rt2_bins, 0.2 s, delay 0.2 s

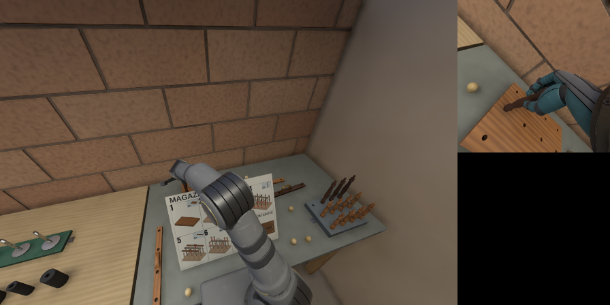R 577 206 142, 5 0 -100, 100 1 5, 9, tips 13 29 104, 20 50 105, 5 50 105. Base. Camera 23 135 719, 76 -22 -61, -28 -96 0

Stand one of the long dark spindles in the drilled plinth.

0 128 128 127 128 128 128 227 127 123 129 128 131 129 128 131 129 128 128 128
